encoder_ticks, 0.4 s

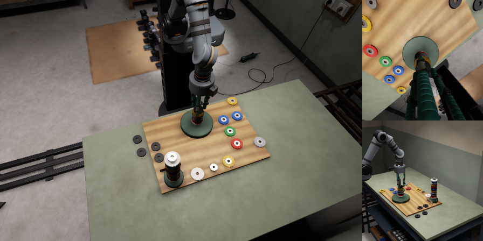R joints 46 -47 27 119 -10 40 -7, 493 -103 158, 1 0 -100, -3 -100 0, 45. Torso joints 807. Base. Camera 1012 -372 914, -53 19 -83, 33 94 0
2569,1509,2351,3398,1933,2501,1970,45,807,0,0,2048

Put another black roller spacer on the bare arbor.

2571,1507,2373,3405,1942,2466,1980,55,806,0,0,2048
